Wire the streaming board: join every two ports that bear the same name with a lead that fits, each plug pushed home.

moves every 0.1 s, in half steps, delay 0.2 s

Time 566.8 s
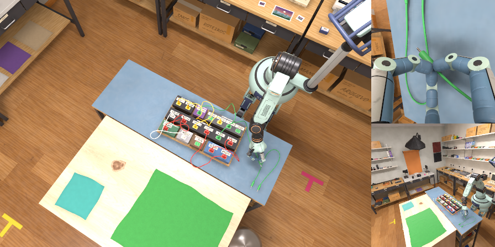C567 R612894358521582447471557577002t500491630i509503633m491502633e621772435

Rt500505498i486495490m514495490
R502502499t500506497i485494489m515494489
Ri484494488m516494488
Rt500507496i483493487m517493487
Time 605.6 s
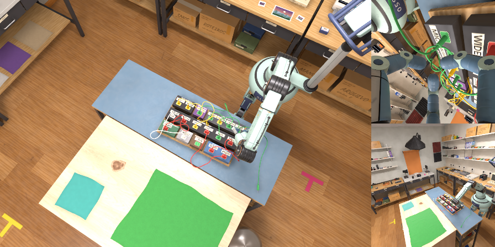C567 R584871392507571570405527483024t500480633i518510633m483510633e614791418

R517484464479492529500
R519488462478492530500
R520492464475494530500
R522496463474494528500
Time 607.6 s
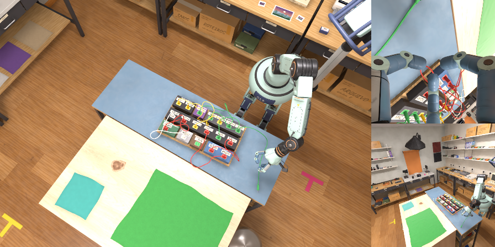C567 R606875343452583472414450500024t500480633i517510633m483510632e639772429

R515562448475500474500
R506562459484502480500
R499552473492502486500
R497530487
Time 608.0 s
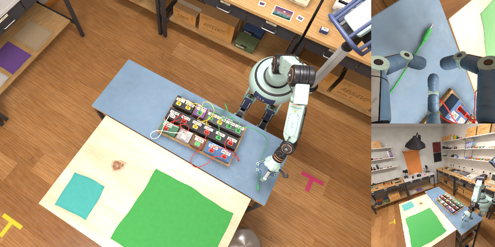C567 R610885332463582456407463509024t500480633i517510633m483510632e637778423

hold
hold
hold
R492516486
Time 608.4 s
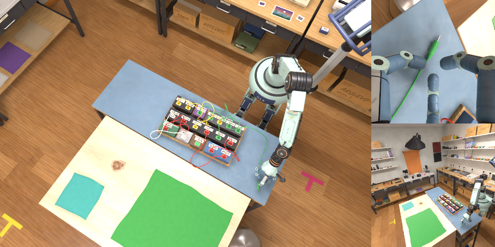C567 R611893327470582452405472512024t500480633i517510633m483510632e635782419

R483532475501500502500
R483542475
R489542483
R495532494500500500500
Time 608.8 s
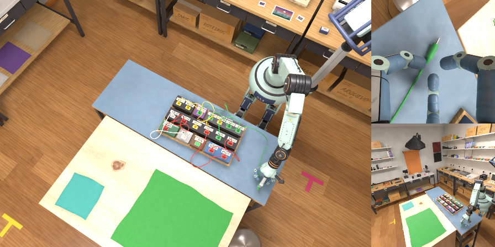C567 R609897324470582452405472511024t500480633i517510633m483510632e634786416

R499520498
Rt500504501i496497500m504497500
hold
Rt500504501i496497500
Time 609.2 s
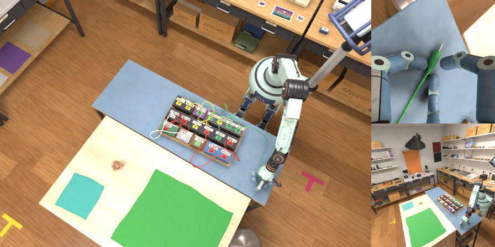C567 R608902322470582452405472512022t500482631i517510633m484511632e633790413

Rt500504501i496497500m503496500
R493514501t500504501i496498500m503496500
Rt500504501i499500500
Rt500500499i498499499m499499500
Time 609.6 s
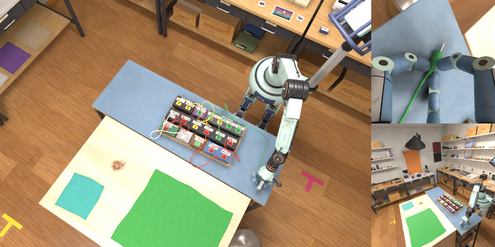C567 R609902322471583452404473512013t500486632i513507633m488509632e633790413

Rt500503497i493497496m504496497
R494512499
R494504499
R496492498i495497498
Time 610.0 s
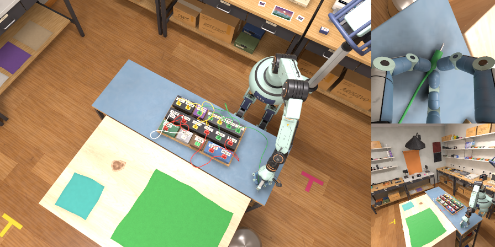C567 R608902322470582452405472512010t500487632i513507632m490508632e633790413

R496482498
R499472498t500505498i497498499m504496497
R500464500t500504498i497498499m504496497
R500464500t500505498i497498498m505496496
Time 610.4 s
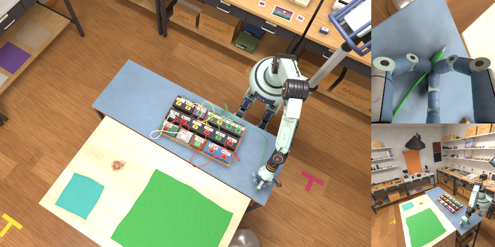C567 R608901322470583452405472511004t500489631i507504630m491506631e634789413

R500476500t500506497i496498498m506495495
Rt500506497m507494495
Rt500506496i495497497m508494494
R500500500t500507495i494497496m509493493
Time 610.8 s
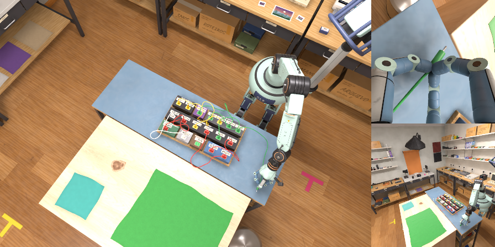C567 R608894322470582452405471511002t500490632i505503629m492507631e634786416

R498496501t500508495i494496495
R492472506499506498500i493496495m510492492
R483448511496514498500t500509494m511492491
R474440518496524495500t500510494i492495494m512491490
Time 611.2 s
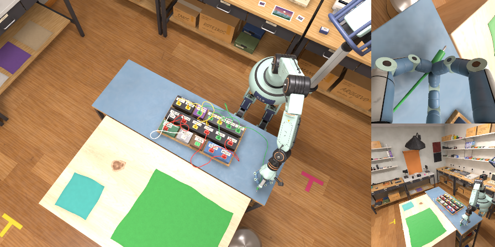C567 R608894322470582452405471511001t500490632i505503629m492507632e634785416

R463444524498532491500t500510493i491495493
R458454528499536488500t500511492i490494492m513490488
R457462529501536489500
R455468527501534489500t500512492i489493491m515489487
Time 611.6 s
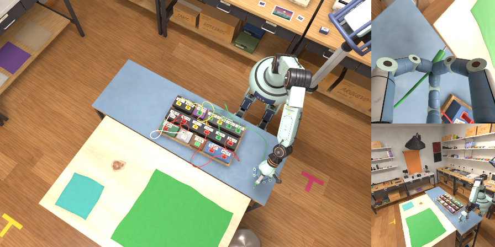C567 R602882326465583456407476527001t500491632i505503630m492507632e633779422

R454472529502534486500
R455474530502536486500t500513490i488492489m516488485
R455476530502536486500t500514489i487492488m517488484
R454478529500534484500
